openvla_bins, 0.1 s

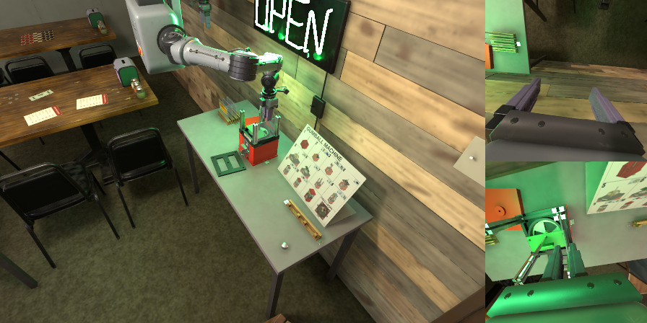R 126 -225 1420, 0 71 70, 48 61 -63, 16. L -246 -916 1864, 0 72 70, -41 -64 66, 94. Base. Camera 1854, 0 -72 -70

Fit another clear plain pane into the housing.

132 113 131 128 137 137 43 128 128 128 128 128 128 255 128 128 128
